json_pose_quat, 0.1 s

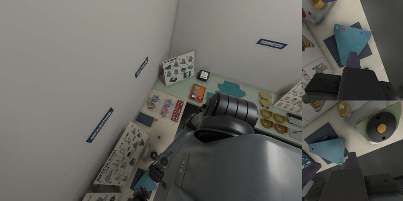R 126 20 122, 1 6 -100, -28 -96 -6, 0. L 140 157 104, -5 -21 -98, -82 56 -8, 0. Base. Camera 188 -59 1018, 21 -43 -88, -90 -43 0
{"right": {"position": [0.126, 0.020, 0.122], "rotation": [0.028, -0.989, 0.142, -0.002], "gripper": 0.000}, "left": {"position": [0.140, 0.157, 0.104], "rotation": [0.072, 0.460, -0.881, 0.081], "gripper": 0.000}, "base": [0.000, 0.000, 0.000]}

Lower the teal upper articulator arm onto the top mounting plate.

{"right": {"position": [0.107, 0.053, 0.104], "rotation": [0.042, -0.966, 0.253, -0.011]}, "left": {"position": [0.143, 0.161, 0.097], "rotation": [0.066, 0.323, -0.941, 0.075]}}
